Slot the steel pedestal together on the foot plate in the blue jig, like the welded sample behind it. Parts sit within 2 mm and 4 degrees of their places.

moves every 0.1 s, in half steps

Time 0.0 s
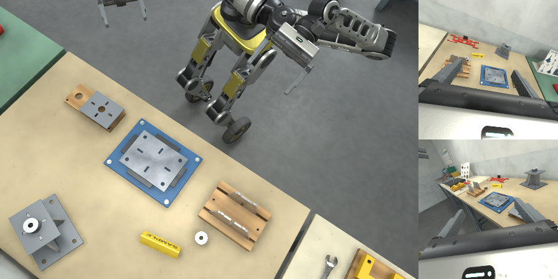C568 R454720435528516405404502472110e452755542 L552680362438538431423488563110e646698408

hold
B500500505
B500500519
L502500500 B500500536
R502500498 B500500551
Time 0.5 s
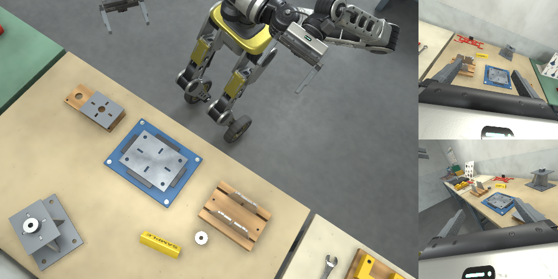C568 R457720427535516408407502464110e449755536 L561680363444538427418488557110e650699413

B501500561
L502500500 B501500564
B500500560
B500500551
B500500537
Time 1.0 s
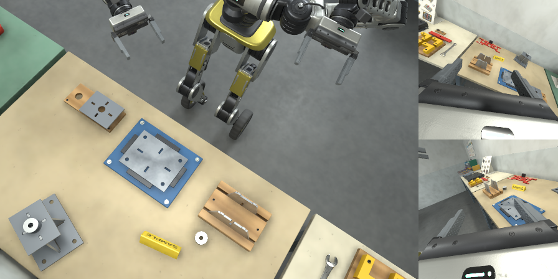C568 R472720408555516418417502445110e440755512 L587680368461538416408488538110e663699437

B500500519
L496500501 B504500505
R498500502 L496500501 B515500499
B529500499
B542500500
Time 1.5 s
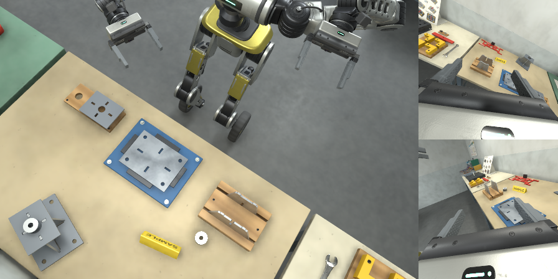C568 R469720400556516419417502444110e435755504 L585680361462537415407488536110e661699436

B552500500
B558500500
B560500500
B558500501
B552500501
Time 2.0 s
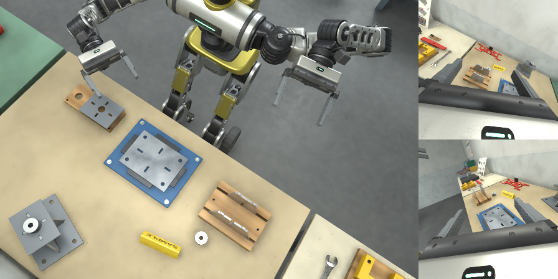C568 R451720373556516419418502443110e419755477 L567680334462538415407488536110e645698410

B544500500
B532500499
B518500500
L503498504
hold
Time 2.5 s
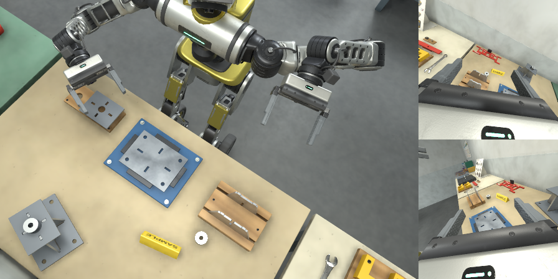C568 R445720363556516419418502443110e410755465 L561680324462538415407488536110e636698397

hold
hold
hold
hold
hold
L500498498
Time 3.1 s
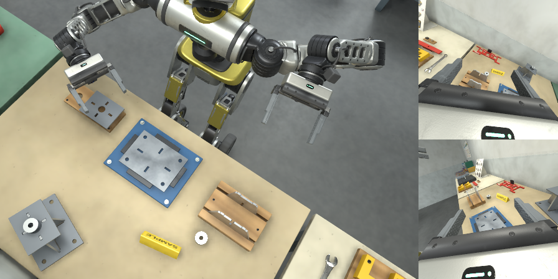C568 R445720363556516419418502443110e411755465 L561680325462538415407488536110e637698397

L497492494496500503500
L494484489493502505500
L491474483490504510500
L488462478484504513500
L485450474478506516500
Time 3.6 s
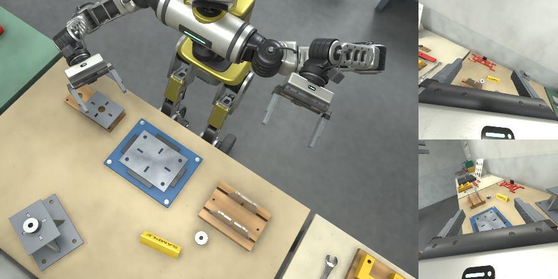C568 R445720363556516419418502443110e411755465 L559673320457526413410485540110e637699394

L483440471475508519500e498502478
L480432469473510521500e498500474
L481426471470512524500e497506468
L479420473466514524500e497512462
L480414477462516525500e493508459
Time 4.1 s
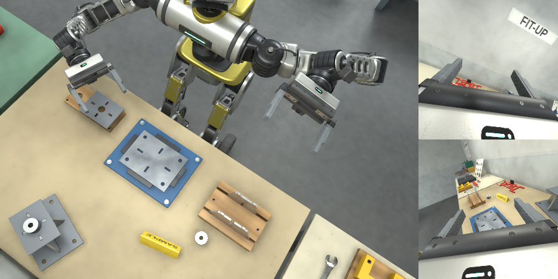C568 R445720363556516419418502443110e411755465 L553653312446491416419480555110e636700385

L480412481459518523500e492510457
L480416487457520522500e490510455
L477422494454522518500e488510453
L470432503454526514500e483508450
L463448510453530508500e481510448
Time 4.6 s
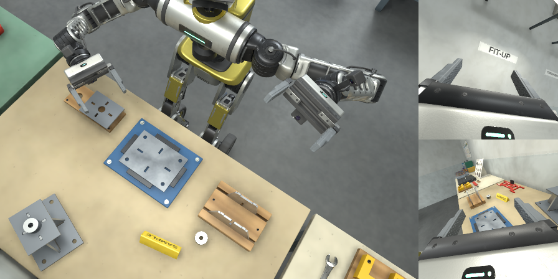C568 R445720363556516419418502443110e411755465 L546632311435451442436495576110e633702373

L456466516454532502500
L448488519456532493500
L441510522457534487500e474514446
L435534521460534479500e468516445
L432556518460532470500
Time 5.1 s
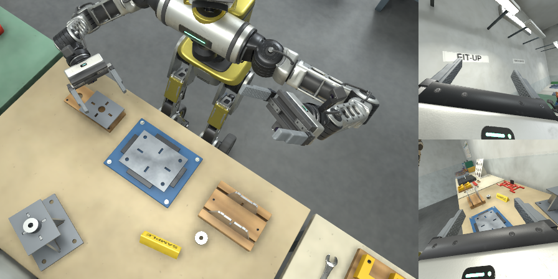C568 R445720363556516419418502443110e411755465 L533633316419444483461530587110e625706358

L434578507465528463500
L440596494468524457500
L448610481471520452500
Re500500500 L456622467475514448500e465504463
L464630457480510443500
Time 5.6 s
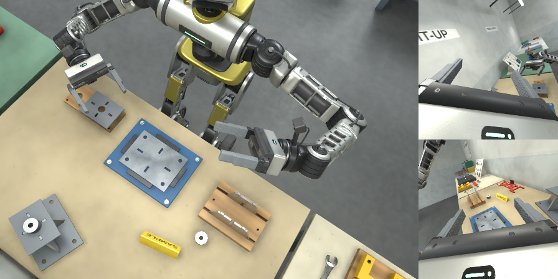C568 R445720363556516419418502443110e411755465 L517660312403481514499562578110e616709346

L476638453485508440500
L487644449491504437500
L501642447495502434500
L513636449499500433500
L524628451501498437500
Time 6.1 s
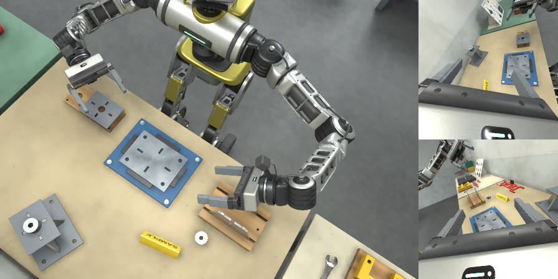C568 R445720363556516419418502443110e411755465 L516701297413545518543553573110e606709337

L533618456504496438500
L542604462506494440500e468502477
L547588467507492444500e468504481
L548576471505492448500e471502483
L547560478506492454500e475498486
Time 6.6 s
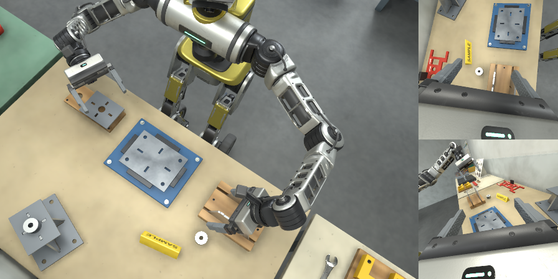C568 R445720363556516419418502443110e411755465 L528727288446582518558521578110e597710332

L544548484507492460500e478498490
L540538487506492464500e483498493
L533528490503494471500e484500491
L525518494502496479500
L518512497502496486500
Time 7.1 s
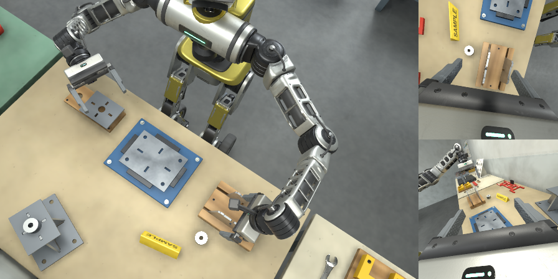C568 R445720363556516419418502443110e411755465 L537735285469593520557502582110e593709330

L510506498501498492500
hold
hold
R500502502
R502512512502500502500
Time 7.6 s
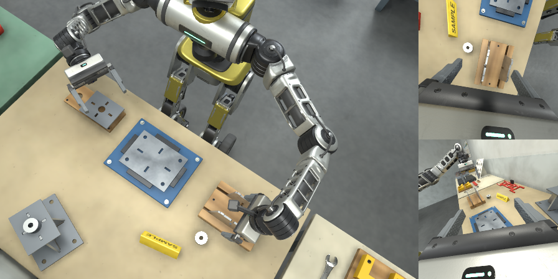C568 R445721364556516419418502443110e411755465 L538735285471594520556500583110e592709330

R504528524505498505500
R507550539510494510500
R507568554515492516500
R503572554520492521500
R498566547522490523500
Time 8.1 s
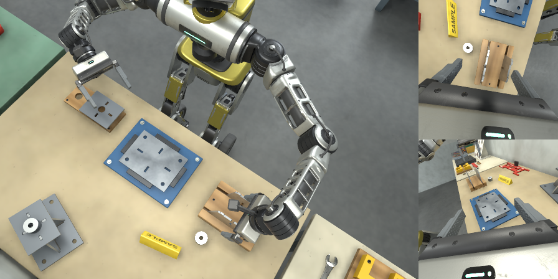C568 R446736376557534425421498439110e412753479 L538735285471594520556500583110e592709330

R492558534524488524500
R488548526525488526500
R485540521525488526500
R483536517524490524500
R480530512524490524500
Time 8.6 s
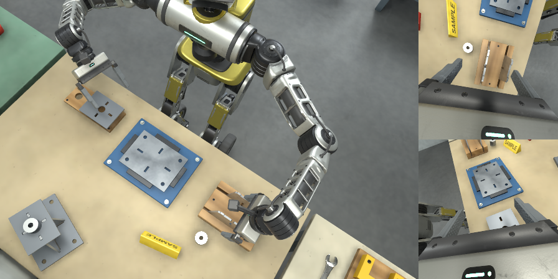C568 R443748382553563442429496430110e407744480 L538735285471594520556500583110e592709330

R479526508525490526500
R477522506525490526500
R476520504524490524500
R476516500524488524500
R475514498524488524500
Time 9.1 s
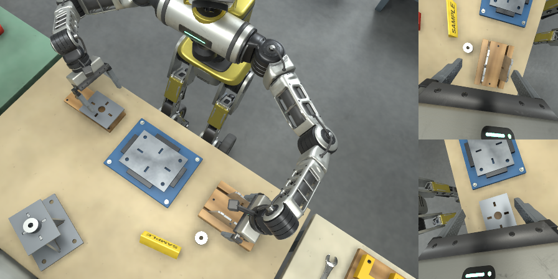C568 R436753383540585465438497422110e402740467 L538735285471594519556500583110e592709330

R475512498523490525500
R477510498520490523500
R481506497518492519500
R485504496513496514500e495484470
R489502498508498509500e494482487
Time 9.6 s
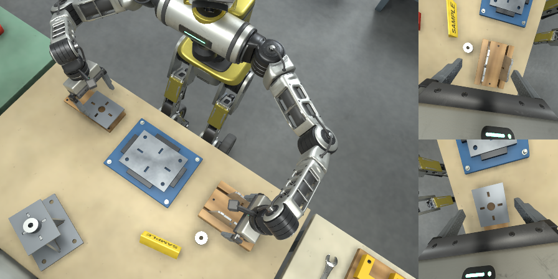C568 R431756382526595482443500418110e400737455 L538735285471594520556500583110e592709330

R494500501505498505500e495486495
hold
hold
hold
R500498500e496492503
R502492498500498500500e492480501
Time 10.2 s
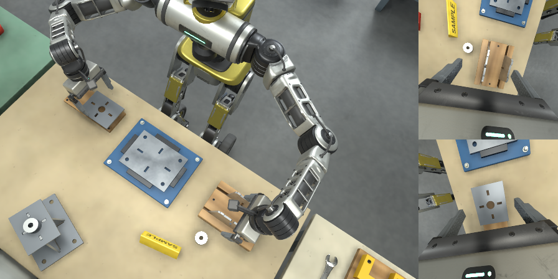C568 R430755382525595483444500417110e399735454 L538735285471594520556500583110e592709330

R504486497e488464502
R502480498500498500500e487452504
R500478500e487446506
R498480500e488450512
R496484503500502500500e492464514
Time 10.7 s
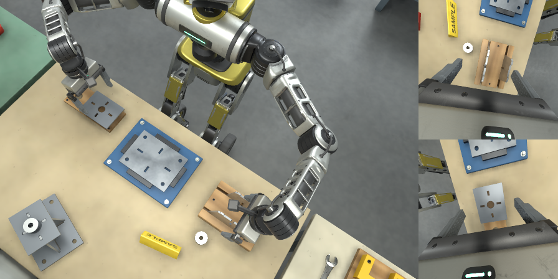C568 R431750382525596484445500416110e396723455 L538735285471594520556500583110e592709330

Re497484507
R500498500500502498500
R500500500
R500500500500500500500
hold
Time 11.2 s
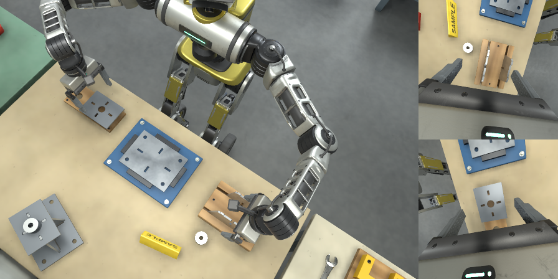C568 R430749382525595483444500417110e396721456 L538735285471594520556500583110e592709330

L500504500500500500460
L498518500502500500460
L498536500502500500460
L498560498500500500466
L498576498
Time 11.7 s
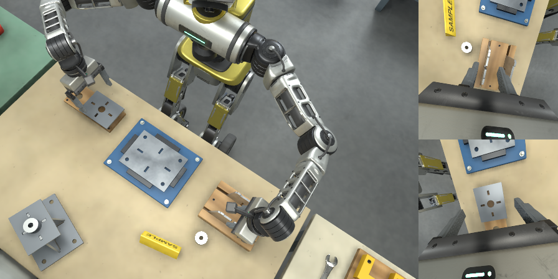C568 R430749382525595483444500417110e396721456 L537743285471593520556500583036e593712330

L498576498
L498568500
L500556500
L500542500
L500528500
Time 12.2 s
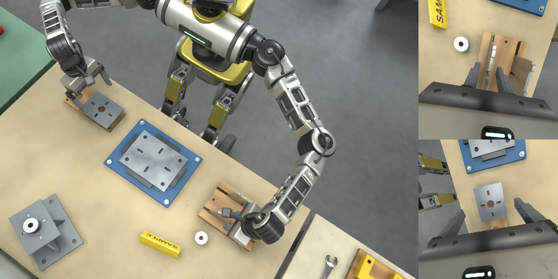C568 R430749382525595483444500417110e396721456 L537759285471593520556500583036e595718332

L500516500
hold
hold
L500500500500500500464
hold
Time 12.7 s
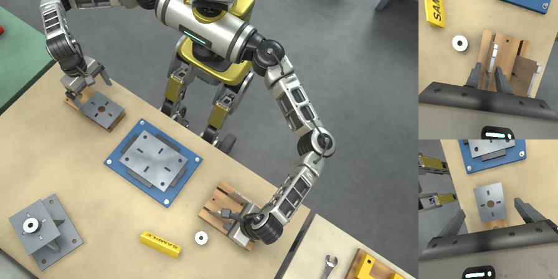C568 R430749382525595483444500417110e396721456 L537762285471594520556500583016e595718332

hold
hold
L500496500
L500482500
L500462500
L498448500
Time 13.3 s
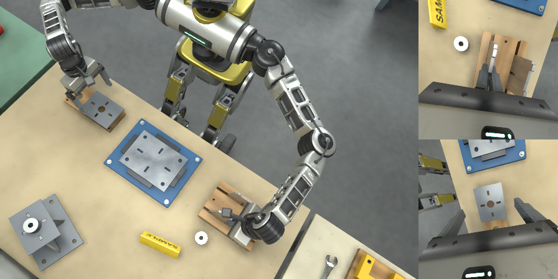C568 R430749382525595483444500417110e396721456 L537758285471594520556500583006e595717332

L498444500
L500460500
L500476500
hold
hold
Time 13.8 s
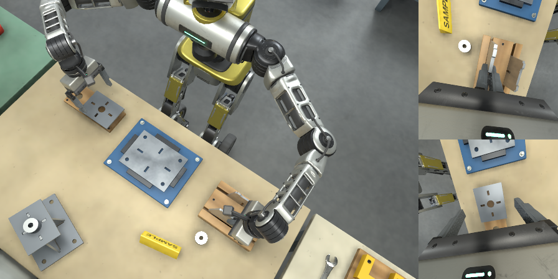C568 R430749382525595483444500417110e396721456 L537751285471594520556500583006e594715331

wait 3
L502496502
hold
hold
L498496502
L488492512
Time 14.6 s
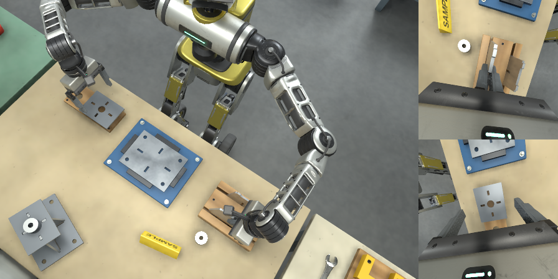C568 R430749382525595483444500417110e396721456 L537751285471594520556500583006e595715331

L474490525
L454486540
L436484554
L426486564
L424490568
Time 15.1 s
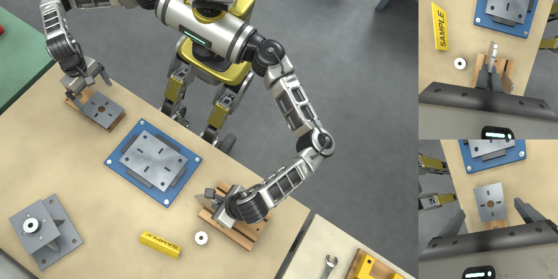C568 R430749382525595483444500417110e396721456 L523749297471594520556500583006e593716331

L423494568e476500490
L423496568e472498489
L423496570
L423498570
L423498568
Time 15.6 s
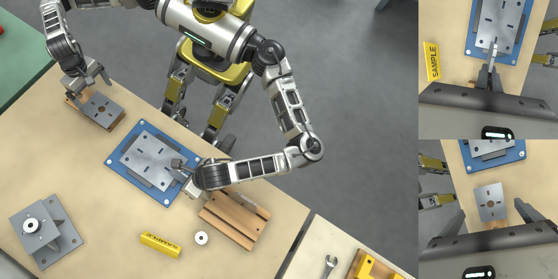C568 R430749382525595483444500417110e396721456 L504749314471594520556500583006e584716327

L423498568
L421498569
L423500568
L430508563
L439518555
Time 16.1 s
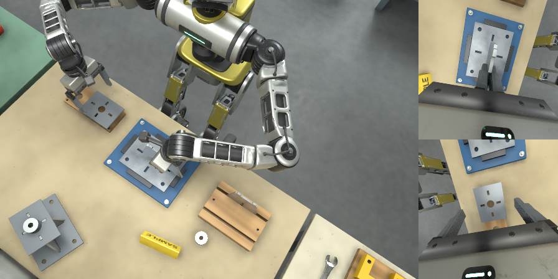C568 R430749382525595483444500417110e396721456 L483750333471594520556500583006e567718325

L460528537
L481534518
L495526505
L500514500
hold
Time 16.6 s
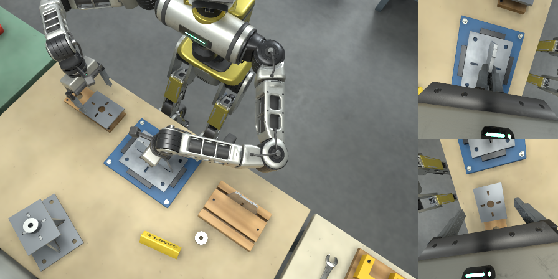C568 R430749382525595483444500417110e396721456 L475758339471593520556500583006e562722325

hold
L500496500
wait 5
L498498502
L498502502
L498504502
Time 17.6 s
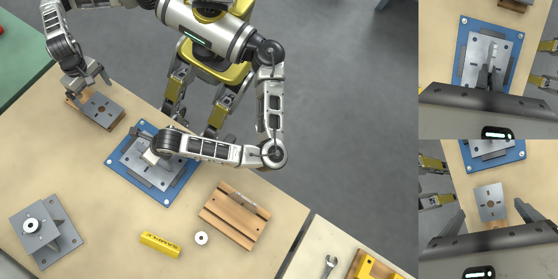C568 R430749382525595483444500417110e396721456 L475758340471593520556500583006e561722325

hold
L500500500
L500500500
L500502500
L500504500
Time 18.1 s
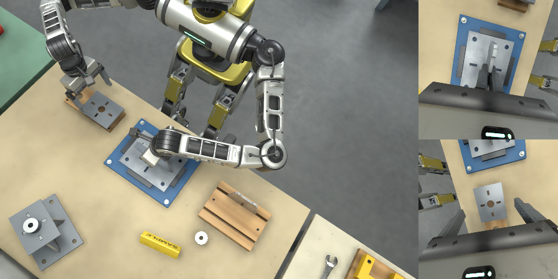C568 R430749382525595483444500417110e396721456 L474760340471593520556500583006e561723325

L502506500
L500506500
hold
hold
L500502502500500500530
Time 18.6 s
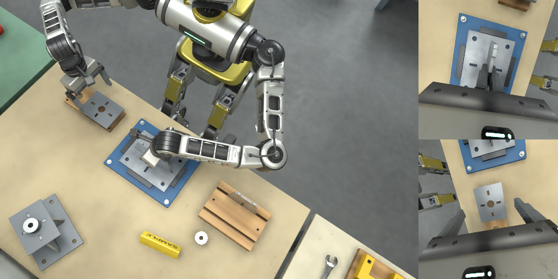C568 R430749382525595483444500417110e396721456 L474761340471593520556500583006e561723325

hold
hold
hold
L502492500
L502474500
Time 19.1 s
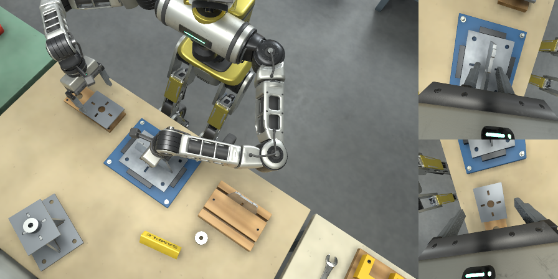C568 R430749382525595483444500417110e396721456 L475761340471593520556500583036e561723325

L502448498
L502424498
L521420490
L550434475
L574458461502500498500
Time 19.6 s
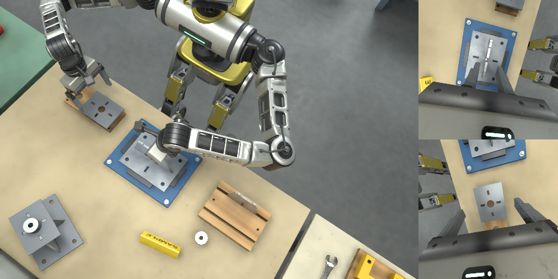C568 R430749382525595483444500417110e396721456 L482742336471593520556500583036e564715324

L589484452e580488506
L595498449500500498500
L597502449
L597502451
L597502451500502498500
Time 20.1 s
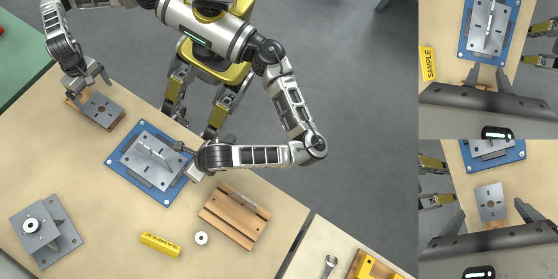C568 R430749382525595483444500417110e396721456 L508741322471594520556500583036e587714328

L597502449
L597502449500500498500
L595502449
L595502449500500498500
L595502449
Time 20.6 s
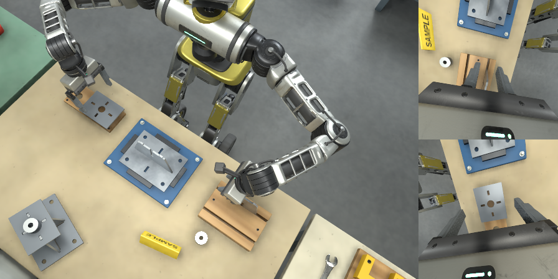C568 R430749382525595483444500417110e396721456 L535742308472594520557499582036e604713336

L595500451
L584500457500500498500
L563502467
L541502477
L524500486498500498500
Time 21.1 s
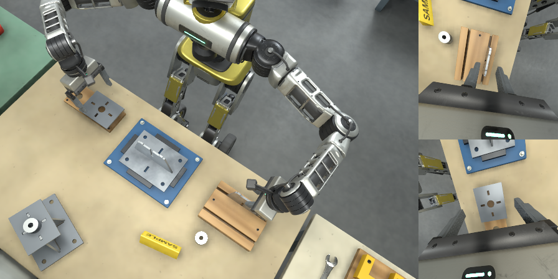C568 R430749382525595483444500417110e396721456 L552742299473594520557499582036e611712341

L511500494
hold
hold
hold
L500518500
L500538500
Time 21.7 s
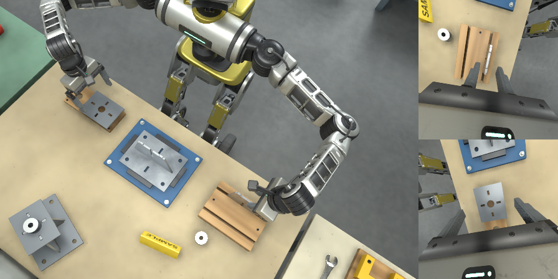C568 R430749382525595483444500417110e396721456 L553743298473595519557500582036e611712342

L500558500
L500566500
L500562500
L500550500
L500534500
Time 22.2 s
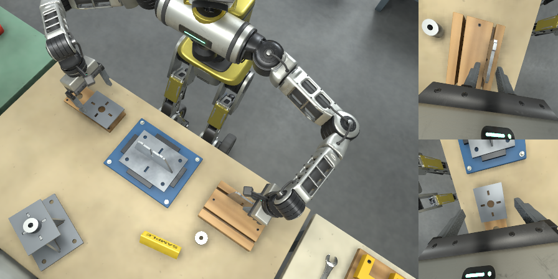C568 R430749382525595483444500417110e396721456 L553760298473595519557499582036e613715344

L500518500
L500506500
L500502500
hold
L500500500500498500464
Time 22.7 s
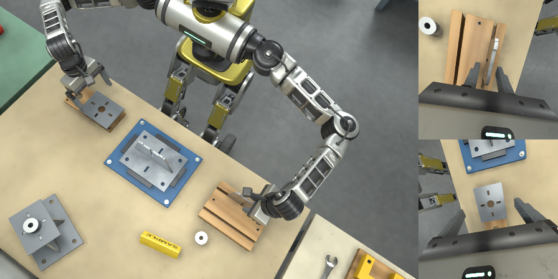C568 R430749382525595483444500417110e396721456 L553762298473595519557500582034e613715344

hold
hold
hold
L500490500
L500472500
L498454500
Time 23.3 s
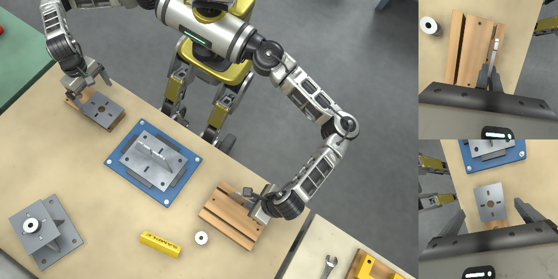C568 R430749382525595483444500417110e396721456 L553760298474595519556499583006e613715344

L498444500
L500450500e497486494
L500466500
L500482500500500500500
hold
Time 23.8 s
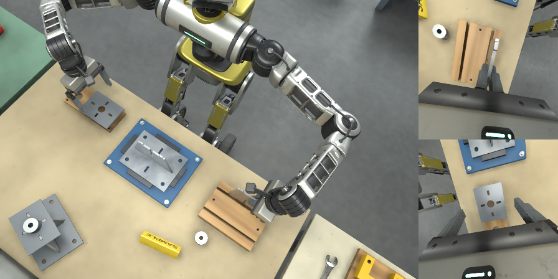C568 R430749382525595483444500417110e396721456 L553750298474595518556500583006e612713343

hold
hold
L491490506500494502500
L480480512500488502500
L467466520500480500500
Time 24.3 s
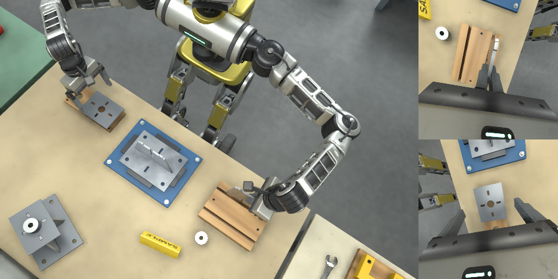C568 R430749382525595483444500417110e396721456 L551748300473595517552500585006e612712343

L456456526500472500500
L446450530500468502500
L445448532500466502500
L445448532500464502500
L445450532500464502500
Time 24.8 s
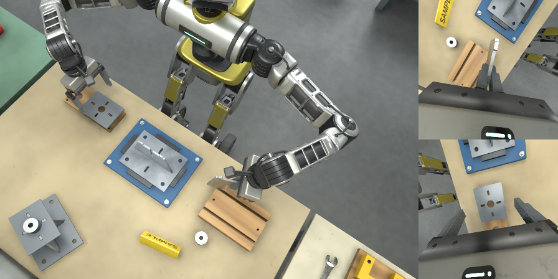C568 R430749382525595483444500417110e396721456 L537735307469595508525500597006e610711340

L443458532502464500500
L441466533502464500500
L441474533500464502500
L441480535500464502500
L439488537500464502500
